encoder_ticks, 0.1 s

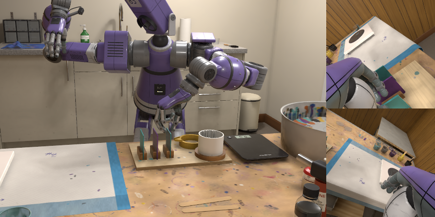R joints -37 72 132 128 109 -104 24, 282 -391 1066, 0 0 -100, 100 0 0, 96, tips 15 -12 123, 21 106 124, 4 106 125, -13 107 122. L joints 116 37 -73 91 97 -67 -26, 564 46 864, 0 0 -100, -24 97 0, 15, tips 15 -32 124, 24 -62 126, 6 -62 125, -10 -40 66. Torso joints 277. Base. Camera 1659 49 1250, -96 -2 -28, -3 100 2
1624,2866,3545,3505,3290,869,2326,96,15,-12,123,21,106,124,4,106,125,-13,107,122,3364,2465,1220,3079,3156,1281,1755,15,15,-32,124,24,-62,126,6,-62,125,-10,-40,66,277,0,0,2048

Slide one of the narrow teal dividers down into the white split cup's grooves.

1624,2866,3545,3505,3290,869,2326,96,15,-12,123,21,106,124,4,106,125,-13,107,122,3351,2466,1219,3076,3153,1287,1741,15,15,-32,124,24,-62,125,6,-62,126,-10,-40,66,277,0,0,2048
